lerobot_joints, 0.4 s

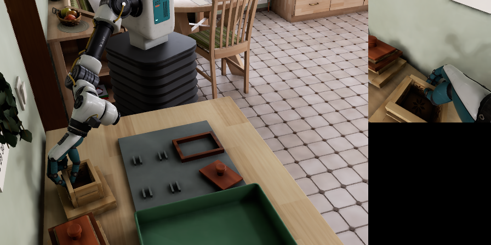R joints 22 51 74 5 -82 96, 443 -707 922, 29 -16 -94, -23 -97 9, 8, tips 17 41 122, 23 64 123, 5 64 123, -10 40 66, -21 39 59. Torso joints 327. Base. Camera 1314 -1026 1679, -62 55 -56, 69 72 -5
{"j1.pos": 22.3, "j2.pos": 50.6, "j3.pos": 73.6, "j4.pos": 4.6, "j5.pos": -81.9, "j6.pos": 95.6, "grip.pos": 9, "thumb_x.pos": 17.2, "thumb_y.pos": 40.7, "thumb_z.pos": 121.9, "index_x.pos": 22.6, "index_y.pos": 63.8, "index_z.pos": 122.7, "middle_x.pos": 4.5, "middle_y.pos": 64.3, "middle_z.pos": 123.5, "ring_x.pos": -10.0, "ring_y.pos": 40.1, "ring_z.pos": 65.8, "little_x.pos": -21.0, "little_y.pos": 38.9, "little_z.pos": 59.5, "t1.pos": 326.5, "forward.pos": 0.0, "left.pos": 0.0, "turn_left.pos": 0.0}

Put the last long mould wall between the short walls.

{"j1.pos": 22.5, "j2.pos": 51.4, "j3.pos": 74.7, "j4.pos": 5.4, "j5.pos": -83.1, "j6.pos": 95.4, "grip.pos": 25, "thumb_x.pos": 16.2, "thumb_y.pos": 27.0, "thumb_z.pos": 123.2, "index_x.pos": 22.8, "index_y.pos": 72.7, "index_z.pos": 124.0, "middle_x.pos": 4.5, "middle_y.pos": 72.4, "middle_z.pos": 124.6, "ring_x.pos": -10.0, "ring_y.pos": 40.2, "ring_z.pos": 65.6, "little_x.pos": -21.1, "little_y.pos": 38.5, "little_z.pos": 60.0, "t1.pos": 326.5, "forward.pos": 0.0, "left.pos": 0.0, "turn_left.pos": 0.0}
